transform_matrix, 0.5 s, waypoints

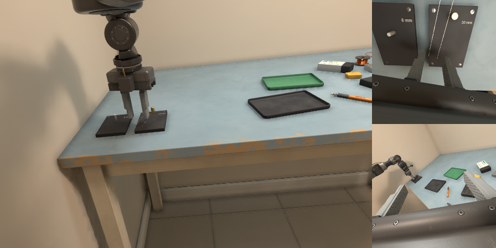R 413 -439 299, 68 73 -7, 69 -67 -28, 110. L 651 422 44, 1 1 -100, -36 -93 -1, 34. Base. Camera -32 379 323, 89 -11 -44, -17 -98 -11
right matrix: 0.253 0.686 0.682 0.413 -0.144 -0.670 0.728 -0.439 0.957 -0.283 -0.071 0.299; gripper: 0.110
left matrix: 0.934 -0.358 0.013 0.651 -0.358 -0.934 0.006 0.422 0.010 -0.010 -1.000 0.044; gripper: 0.034
base: 0.000 0.000 0.000

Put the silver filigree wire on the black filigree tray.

right matrix: 0.252 0.687 0.682 0.412 -0.144 -0.670 0.728 -0.439 0.957 -0.282 -0.070 0.299
left matrix: 0.935 -0.355 0.002 0.651 -0.355 -0.935 0.007 0.424 -0.001 -0.007 -1.000 0.021
